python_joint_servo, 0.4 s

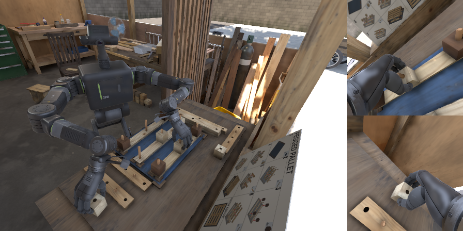R joints 99 22 -98 59 -121 89 -86, 672 -240 94, 0 0 -100, 56 -83 0, 44, tips 16 18 124, 21 78 125, 4 77 125, -13 76 122, -27 74 109. L joints 89 41 -81 100 51 -86 76, 576 197 92, 0 -1 -100, -95 -31 0, 45, tips 15 -17 124, 21 -77 125, 4 -77 125, -13 -77 121, -28 -73 110. Torso joints 245. Base. Camera 1074 -198 726, -67 46 -58, 54 84 5
right.servo_j([1.730, 0.385, -1.702, 1.038, -2.108, 1.559, -1.493])
right.gripper.move(0.044)
right.move_thumb(0.016, 0.018, 0.124)
right.move_index(0.021, 0.078, 0.125)
right.move_middle(0.004, 0.077, 0.125)
right.move_ring(-0.013, 0.076, 0.122)
right.move_little(-0.027, 0.074, 0.109)
left.servo_j([1.555, 0.722, -1.420, 1.741, 0.887, -1.493, 1.320])
left.gripper.move(0.045)
left.move_thumb(0.015, -0.017, 0.124)
left.move_index(0.021, -0.077, 0.125)
left.move_middle(0.004, -0.077, 0.125)
left.move_ring(-0.013, -0.077, 0.121)
left.move_little(-0.028, -0.073, 0.110)
torso.move(0.245)
base.move(0.000, 0.000, 0.000)

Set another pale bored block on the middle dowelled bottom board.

right.servo_j([1.734, 0.382, -1.701, 1.034, -2.105, 1.562, -1.497])
right.gripper.move(0.030)
right.move_thumb(0.015, 0.035, 0.121)
right.move_index(0.021, 0.067, 0.124)
right.move_middle(0.004, 0.072, 0.124)
right.move_ring(-0.012, 0.074, 0.121)
left.gripper.move(0.030)
left.move_thumb(0.015, -0.041, 0.119)
left.move_index(0.021, -0.065, 0.123)
left.move_middle(0.004, -0.071, 0.123)
left.move_ring(-0.013, -0.073, 0.121)
